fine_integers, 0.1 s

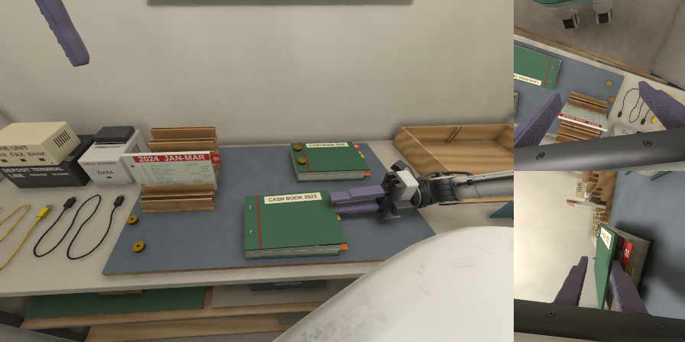R 311 -356 94, 45 88 -15, -7 -14 -99, 38. L 368 63 457, 0 0 -100, 0 100 0, 128. Base. Head -30 43. Camera 142 -41 493, 63 -36 -69, -50 -87 0
31135,-35642,9431,-16869,4087,-3536,3826,36764,6292,45707,-16,31412,-27,12800,0,0,0,-5198,7584

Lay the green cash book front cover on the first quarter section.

30524,-36908,9431,-16868,4090,-3533,3818,36765,6296,45709,-17,31413,-26,12800,-1,-1,-1,-5176,7574
